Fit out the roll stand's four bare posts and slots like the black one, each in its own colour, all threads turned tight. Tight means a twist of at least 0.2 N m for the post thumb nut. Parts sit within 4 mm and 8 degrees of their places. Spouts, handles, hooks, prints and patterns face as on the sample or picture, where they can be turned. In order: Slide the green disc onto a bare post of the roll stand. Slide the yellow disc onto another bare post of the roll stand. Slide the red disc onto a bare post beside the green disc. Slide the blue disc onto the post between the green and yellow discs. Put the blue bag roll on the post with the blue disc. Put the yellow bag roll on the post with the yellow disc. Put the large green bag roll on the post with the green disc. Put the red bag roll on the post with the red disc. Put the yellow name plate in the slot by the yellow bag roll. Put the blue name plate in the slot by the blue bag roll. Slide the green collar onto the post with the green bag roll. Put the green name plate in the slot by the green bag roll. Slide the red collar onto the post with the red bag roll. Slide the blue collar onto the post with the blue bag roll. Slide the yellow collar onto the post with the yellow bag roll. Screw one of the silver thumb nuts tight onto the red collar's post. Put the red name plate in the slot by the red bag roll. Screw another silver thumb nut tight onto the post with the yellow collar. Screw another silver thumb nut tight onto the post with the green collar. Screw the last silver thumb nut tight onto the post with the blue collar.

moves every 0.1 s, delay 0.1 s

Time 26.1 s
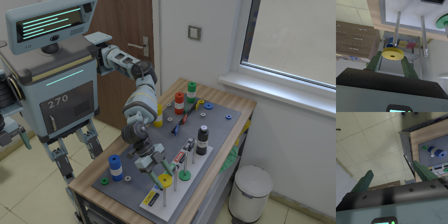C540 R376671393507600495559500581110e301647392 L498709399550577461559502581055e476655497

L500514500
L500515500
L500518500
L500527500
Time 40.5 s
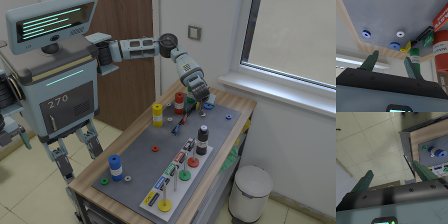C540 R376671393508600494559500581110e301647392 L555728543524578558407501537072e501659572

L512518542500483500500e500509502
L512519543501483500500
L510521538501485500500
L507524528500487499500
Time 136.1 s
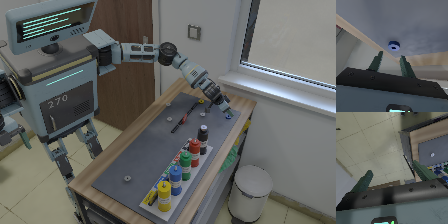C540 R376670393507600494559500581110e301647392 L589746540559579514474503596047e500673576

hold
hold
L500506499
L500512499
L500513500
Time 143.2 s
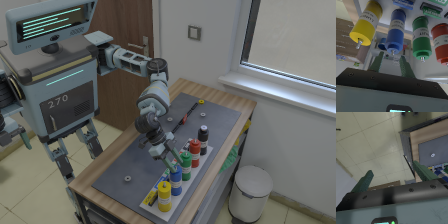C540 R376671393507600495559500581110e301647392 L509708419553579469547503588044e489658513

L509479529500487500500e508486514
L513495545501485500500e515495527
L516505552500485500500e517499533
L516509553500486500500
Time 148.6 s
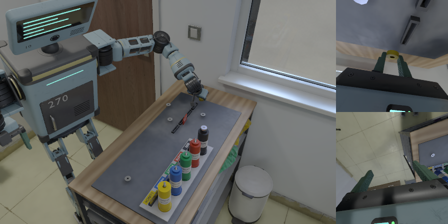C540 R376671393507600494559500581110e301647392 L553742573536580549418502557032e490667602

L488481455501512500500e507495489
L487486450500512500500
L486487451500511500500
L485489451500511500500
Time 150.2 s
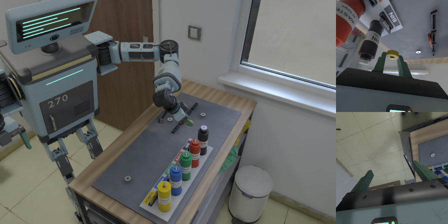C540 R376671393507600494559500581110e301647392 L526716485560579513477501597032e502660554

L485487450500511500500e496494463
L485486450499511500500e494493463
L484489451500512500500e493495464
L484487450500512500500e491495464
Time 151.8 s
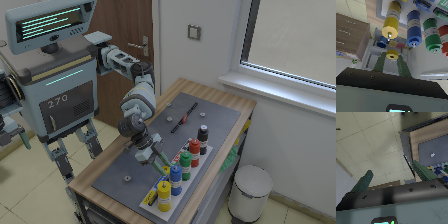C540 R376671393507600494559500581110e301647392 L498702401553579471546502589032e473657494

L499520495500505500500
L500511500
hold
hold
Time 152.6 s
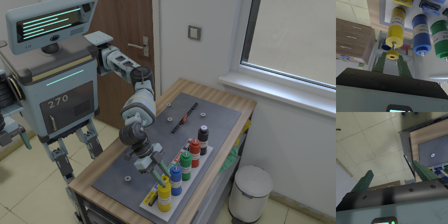C540 R376671393507600494559500581110e301647392 L498707399552579468550502587032e473660494

hold
L500506500
L500512500
L500514500e499504499
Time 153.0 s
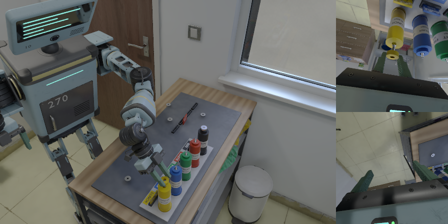C540 R376671393507600495559500581110e301647392 L498710399552579468550502587032e473662494

L500513500
L500512500
L500512500
L500507500
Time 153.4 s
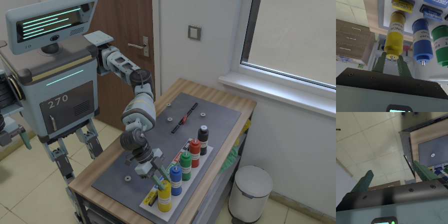C540 R376671393507600495559500581110e301647392 L498715399552579468550502587032e473664494

hold
hold
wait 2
L500501500500500501512
hold
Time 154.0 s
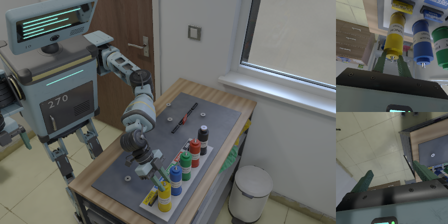C540 R376671393507600495559500581110e301647392 L497716399552579468550502587032e473664494

L500500500500500500500
hold
L500494500
L501485500
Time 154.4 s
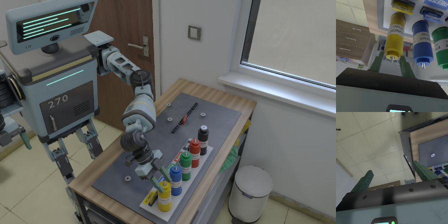C540 R376671393507600495559500581110e301647392 L497715399552580468550502587044e473664494

L501476502500498501500
L502468507500496503500
L507472520500494505497
L514486536501492506500e526486527
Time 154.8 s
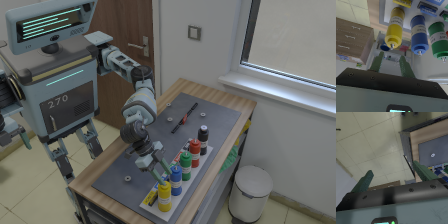C540 R376671393508600495559500581110e301647392 L499703403550582471545504589041e476658497

L518500547501491507500e532492536
L519506551501492507500
L519509551501492506500
L519510551501492506500
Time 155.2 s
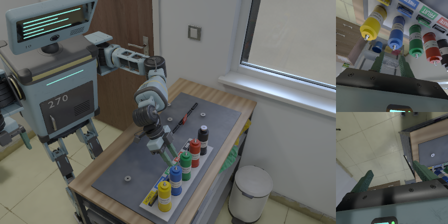C540 R376671393507600495559500581110e301647392 L506704422546586477535507594041e487656510

L518510551500493506500e523503544
L518510551501493506500e519502544
L519509551501492506500e516503543
L519510550501492506500e513504543
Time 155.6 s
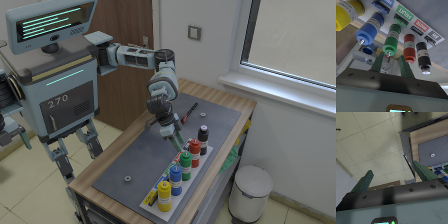C540 R376671393508600495559500581110e301647392 L516708447540590483522509597041e499658534

L519510550501493506500e510504544
L518508550501493506500
L518509550501492506500
L518510550501492506500
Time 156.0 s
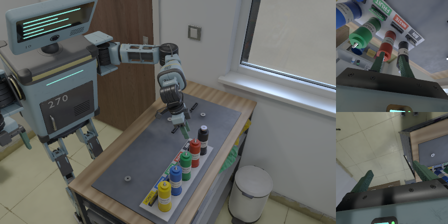C540 R376671393508600495559500581110e301647392 L524712469533593488510509599041e502660554

L518510550500493505500
L518509549500493505500e497501541
L518509550501492506500
L518508550501493506500
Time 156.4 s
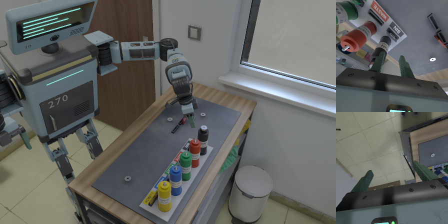C540 R376670393508600494559500581110e301647392 L532716491527596492498509600041e501661572

L518510550501493506500
L518509549501492506500
L519508550501492506500
L518508550500493505500
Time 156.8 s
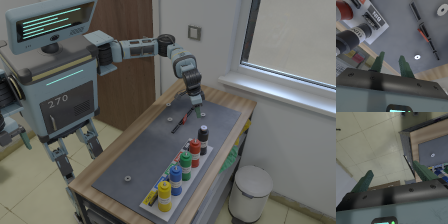C540 R376671393507600495559500581110e301647392 L540720513518598495486507599041e497663586

L518509549500493505500
L518511549501492506500
L516518546501492506500
L514528540501491507500
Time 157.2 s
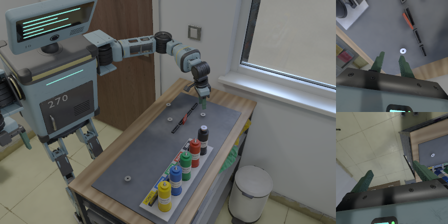C540 R376671393508600494559500581110e301647392 L548726534510599497474505596041e493664596

L510536530501491507500
L505542518501492506500e503506493
L502538508501494504500
L501527502500496502500
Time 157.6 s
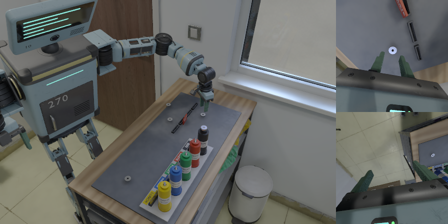C540 R376671393507600495559500581110e301647392 L551743543500600499462501593041e494668593

L500516500
hold
L500501500
hold
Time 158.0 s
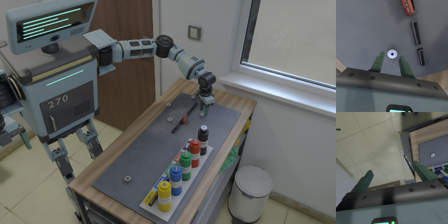C540 R376671393507600494559500581110e301647392 L551747543500600498461501592041e495669592

hold
L499506500500501500500
L499512500500503500500
L500514500500503500500
L500511500500502500500
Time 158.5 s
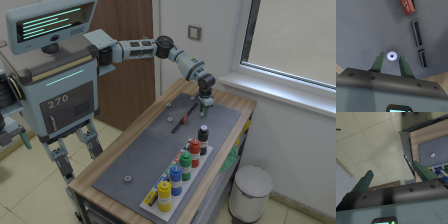C540 R376671393507600495559500581110e301647392 L551751543500600499463501593041e495670591

L500507500
L500503500500501500500
hold
hold
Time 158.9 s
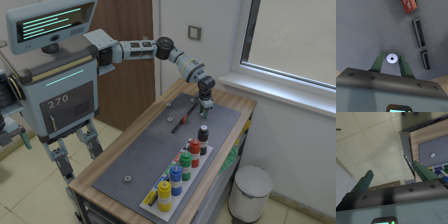C540 R376671393507600494559500581110e301647392 L551753543500600499465501594041e495671590

L500500500500500500482
hold
hold
hold
L500498500
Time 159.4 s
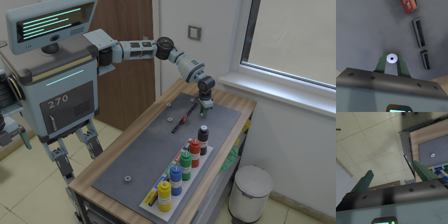C540 R376671393507600495559500581110e301647392 L551753543500600499465501594027e495671590

L500490500500501500494
L500479500500503500500
L500465499500506500500
L499455496500508500500
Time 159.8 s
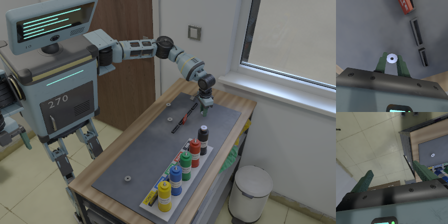C540 R376671393507600495559500581110e301647392 L551747543500600499468501595027e494668593

L497451490500510500500
L496453481500512500500
L494459470500512501500e506489487
L491466461501512501500e509489479
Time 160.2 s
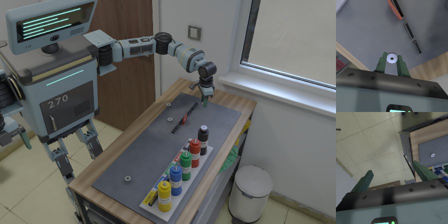C540 R376671393507600494559500581110e301647392 L550726538500600498484502599027e495664592

L490474454500512500500
L489482451500511500500
L489484450500510500500
L488485450500510500500
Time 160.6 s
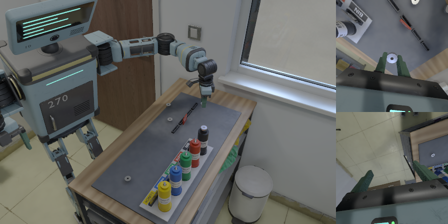C540 R376671393507600495559500581110e301647392 L545715517500600499502501600027e499661579

L488485449500510500500
L489485450500510500500e506491460
L489485450499510500500e504490459
L488485450500510500500e501492457
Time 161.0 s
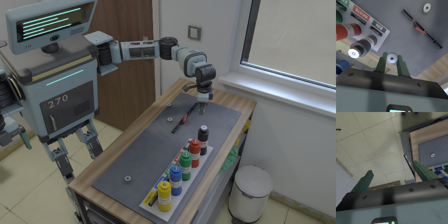C540 R376671393507600495559500581110e301647392 L539708495500600499517501598027e502658561

L488485450500510500500e498492455
L488485449500510500500
L489485450499511499500
L489489451500511499500
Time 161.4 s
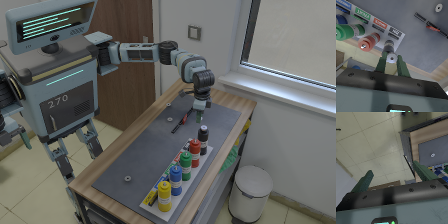C540 R376671393507600494559500581110e301647392 L534701473499600499532501595027e500655541

L490504458500511500500
L492519467500512500500
L497524482500509500500
L500518494499504500500
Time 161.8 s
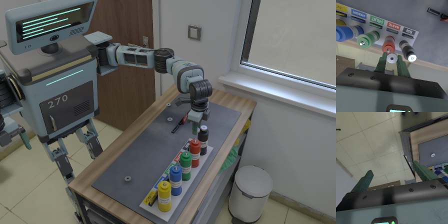C540 R376671393507600495559500581110e301647392 L530705456499600500548501587027e496657525

L500510500
L500503501
hold
hold
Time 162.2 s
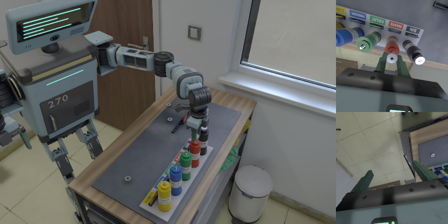C540 R376670393507600494559500581110e301647392 L530708456499600499550502587027e496659526

L500503500
L500506500
L500506500
L500505500
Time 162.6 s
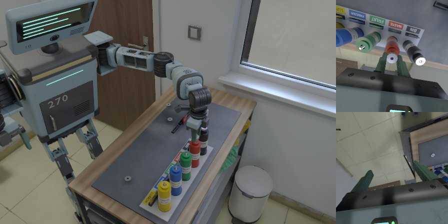C540 R376671393507600495559500581110e301647392 L530710456499600499550502587027e496660526

hold
hold
hold
L500502500500508500490
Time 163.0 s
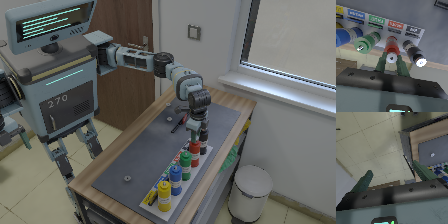C540 R376671393507600495559500581110e301647392 L530711456499600499550502587027e496660526

L500504500500516500500
L500505500500518500500e500499500
L500504500500520499500
L500502500500533500500
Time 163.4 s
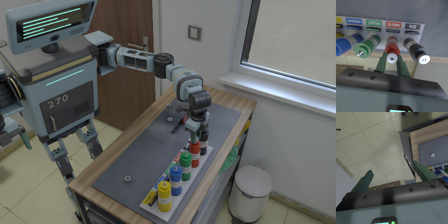C540 R376671393507600494559500581110e301647392 L530713456499600499568501573027e496660526

L500502500500546500500
L500502500500553500500
L500502500500554500500e500499500
L500502500500554500500
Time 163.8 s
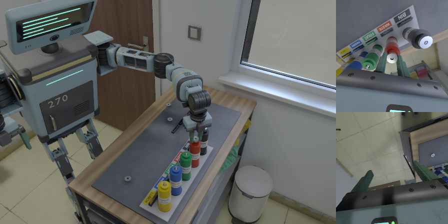C540 R376671393507600495559500581110e301647392 L530713456499600499599501513027e496660526

L501502500500554500500
L501502500500554500500
L501502500500554500500e501499500
L501502500500554500500
